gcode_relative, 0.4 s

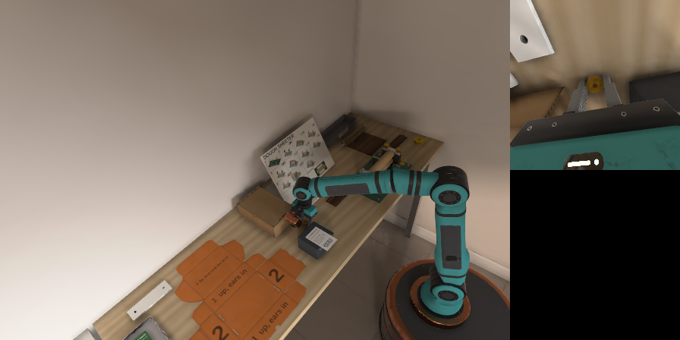R 716 50 14, 0 0 -100, -94 33 0, 29. Base. Camera 349 1047 1269, 39 -66 -64, -90 -41 -13

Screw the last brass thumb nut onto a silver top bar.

G91 G1 X-20.6 Y-35.6 Z37.3 A-0.1 B0.1 C4.7 S23.1
